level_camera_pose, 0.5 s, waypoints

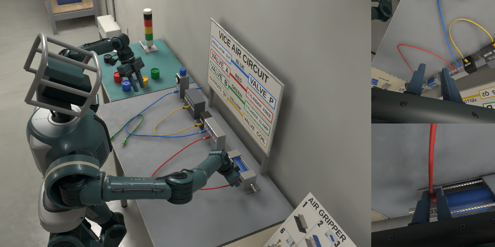R 224 1216 1037, 42 89 18, -40 0 92, 13. L -189 965 1355, 34 91 -25, 61 0 79, 30. Base. Camera 1269, 1 65 76, 100 -1 0
R556804509542589518460500592013 L453741589534591475561500579030 B500500500

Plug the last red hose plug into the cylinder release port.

R562804511542589519460499592000
